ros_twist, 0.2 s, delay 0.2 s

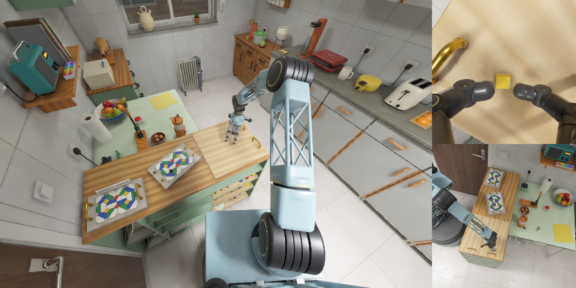R 819 17 35, 0 1 -100, -91 41 0, 23, tips 0 -24 158, 30 124 158, 0 22 160, -30 124 157. Base. Camera 15 200 908, 62 -3 -79, -4 -100 0

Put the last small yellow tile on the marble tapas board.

twist: {linear: {x: 0.002, y: 0.000, z: -0.019}, angular: {x: 0.00, y: 0.00, z: 0.00}}
gripper: {position: 0.024}
thumb: {thumb_x: 0.000, thumb_y: 0.000, thumb_z: 0.000}
index: {index_x: 0.000, index_y: 0.000, index_z: 0.000}
middle: {middle_x: 0.000, middle_y: 0.000, middle_z: 0.000}
ring: {ring_x: 0.000, ring_y: 0.000, ring_z: 0.000}
cmd_vel: {linear: {x: 0.000, y: 0.000}, angular: {z: 0.00}}
